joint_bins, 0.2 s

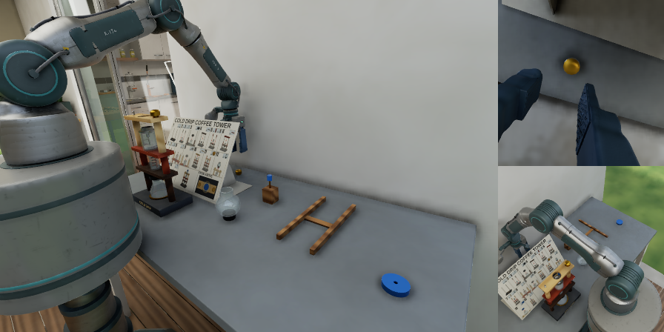R joints 4 61 77 -1 42 6, 686 -47 115, -1 -1 -100, 17 99 -1, 44. Torso joints 249. Base. Camera -195 -686 423, 79 51 -34, 52 -85 -7

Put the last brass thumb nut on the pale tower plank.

128 137 127 128 120 128 126 128 128 128 128
